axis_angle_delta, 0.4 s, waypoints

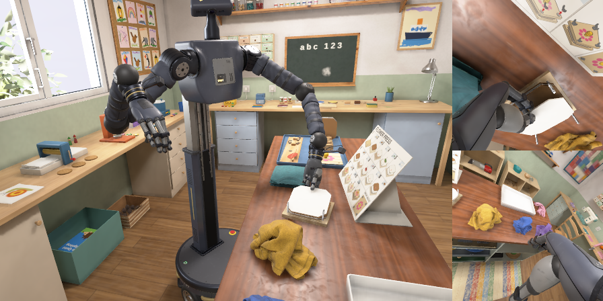R 344 -504 371, 0 0 -100, 100 0 0, 96, tips 15 -12 123, 21 106 124, 4 106 125, -13 107 122, -28 104 102. L 557 55 69, 31 -89 -32, 12 -30 95, 0, tips 16 -40 124, 25 -52 126, 7 -52 125, -10 -43 56, -22 -42 51. Base. Camera 1084 -907 629, -69 64 -34, 69 72 -5

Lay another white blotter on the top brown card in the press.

right position: 0.0 0.0 0.0; thumb: 0.0 0.0 0.0
left position: -0.1 0.3 -0.9; rotation: -0.96 -0.28 -0.01 3.4; thumb: 0.1 -0.9 -0.3; index: -0.1 0.4 -0.1; middle: 0.0 0.5 -0.3; ring: 0.0 0.0 0.0; little: 0.1 0.1 0.1
base: 0.0 0.0 0.0
